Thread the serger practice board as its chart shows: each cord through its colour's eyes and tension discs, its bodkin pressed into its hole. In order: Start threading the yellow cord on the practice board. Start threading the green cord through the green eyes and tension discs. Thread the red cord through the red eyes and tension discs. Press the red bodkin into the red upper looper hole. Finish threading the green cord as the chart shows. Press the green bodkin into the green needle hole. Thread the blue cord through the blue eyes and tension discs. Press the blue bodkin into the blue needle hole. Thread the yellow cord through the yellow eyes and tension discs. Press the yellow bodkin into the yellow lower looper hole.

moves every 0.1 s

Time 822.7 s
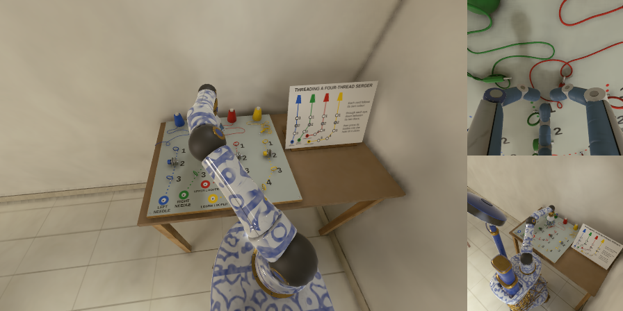C551 R475658401500600500576500435018t500483633i515508633m485508633e483582321 E493551

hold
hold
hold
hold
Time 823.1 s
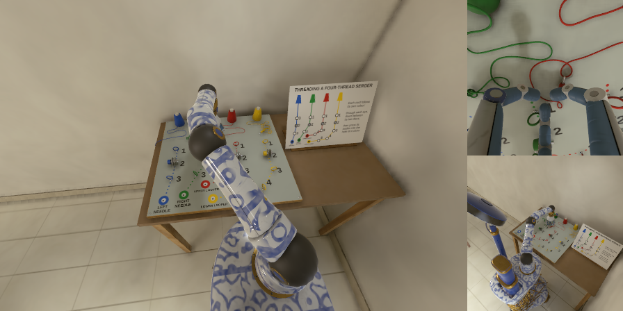C551 R475658401500600500576500435018t500483633i515508633m485508633e483582321 E493551

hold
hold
R505482501e502495499
R510464501e506488498
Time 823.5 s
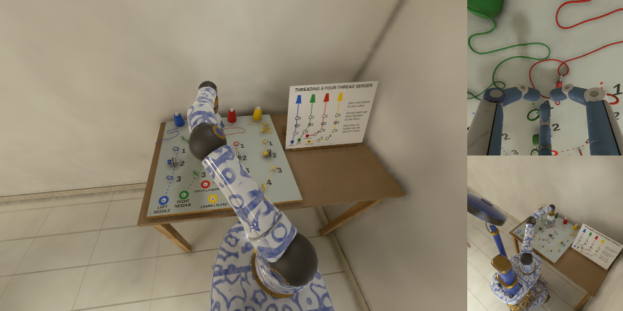C551 R476653401500600500576500435018t500483633i515508633m485508633e483582321 E493551

R512457501
R511460501
R506475500
R502492500
